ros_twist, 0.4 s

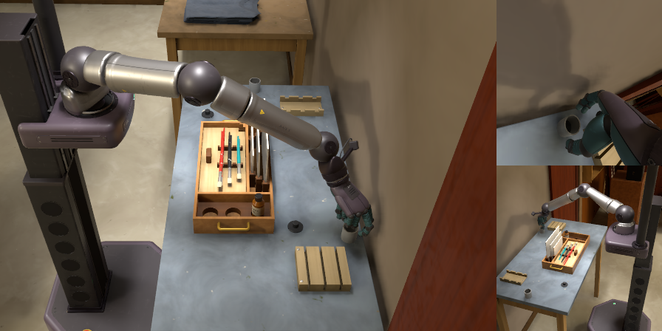R 761 -239 64, 0 0 -100, 70 -71 0, 60, tips 15 9 124, 23 84 126, 7 85 125, -10 40 66, -22 39 59. Base. Camera 446 -1165 1108, 3 74 -67, 100 -2 2

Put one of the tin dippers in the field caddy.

twist: {linear: {x: 0.001, y: 0.001, z: -0.035}, angular: {x: 0.00, y: 0.00, z: 0.00}}
gripper: {position: 0.050}
thumb: {thumb_x: 0.000, thumb_y: 0.013, thumb_z: 0.000}
index: {index_x: 0.000, index_y: -0.013, index_z: 0.000}
middle: {middle_x: 0.000, middle_y: -0.013, middle_z: 0.000}
ring: {ring_x: 0.000, ring_y: 0.000, ring_z: 0.000}
little: {little_x: 0.000, little_y: 0.000, little_z: 0.000}
cmd_vel: {linear: {x: 0.000, y: 0.000}, angular: {z: 0.000}}
